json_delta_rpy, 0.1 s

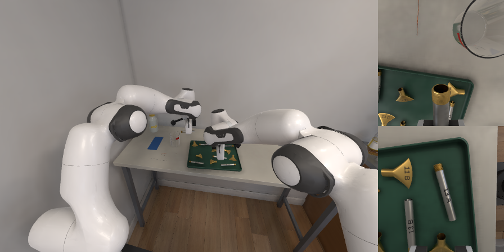R 646 -10 86, 0 -18 -98, -100 -1 0, 26. L 747 227 151, 0 0 -100, 95 31 0, 12. Camera -76 21 689, 84 20 -51, 23 -97 0

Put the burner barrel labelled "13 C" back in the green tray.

{"right": {"position": {"x": 0.1, "y": -15.3, "z": 12.4}}, "left": {"position": {"x": 0.2, "y": -16.2, "z": -10.3}, "grip": 0.00}}
